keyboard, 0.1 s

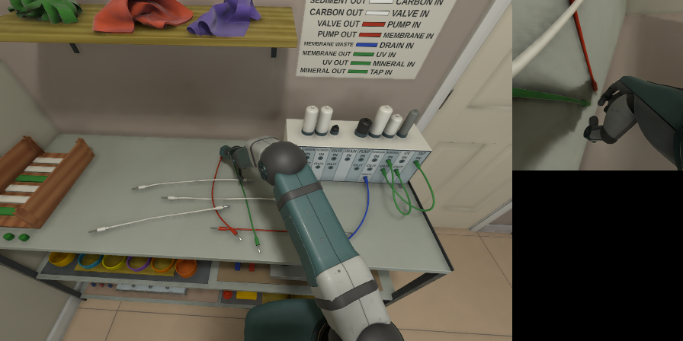R -97 730 759, 29 67 69, -92 -2 40, 15, tips 17 26 106, 17 69 108, 6 43 74. Base. Head 2 48. Camera 1559, 0 74 67, 100 0 0

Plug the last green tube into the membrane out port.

> a1 f6 s1 k1
